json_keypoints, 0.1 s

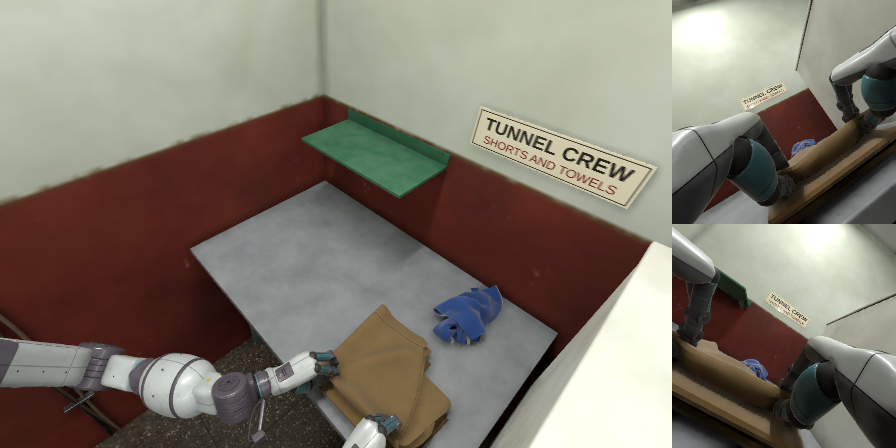R 658 -375 70, 76 -9 -64, 64 -7 77, 3, tips 21 40 154, 31 62 155, 6 64 155. L 665 -197 63, 70 -31 -65, -61 21 -76, 2, tips 21 -40 153, 26 -63 155, 6 -63 154. Base. Camera 364 -480 952, 55 50 -67, 68 -74 0
{"right": {"points": [566.2, -364.4, 146.6, 650.3, -373.9, 60.7, 665.0, -375.6, 78.3], "thumb": [21.2, 39.6, 153.7], "index": [30.6, 61.8, 154.7], "middle": [6.4, 64.1, 155.2]}, "left": {"points": [581.3, -160.2, 140.5, 658.2, -194.5, 54.3, 672.0, -199.2, 71.4], "thumb": [20.5, -40.1, 153.0], "index": [25.6, -63.1, 154.7], "middle": [6.2, -62.8, 153.8]}, "base": [0.0, 0.0, 0.000]}

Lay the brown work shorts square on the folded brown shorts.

{"right": {"points": [561.4, -364.7, 146.2, 646.7, -374.6, 61.8, 659.4, -376.2, 77.2], "thumb": [24.1, 68.7, 143.6], "index": [28.5, 43.4, 146.9], "middle": [6.5, 54.9, 150.2]}, "left": {"points": [576.9, -159.9, 138.8, 654.9, -195.5, 54.2, 667.1, -199.6, 69.5], "thumb": [24.5, -66.6, 143.8], "index": [28.5, -43.6, 146.6], "middle": [6.3, -56.7, 150.5]}, "base": [-0.2, 0.0, 0.000]}
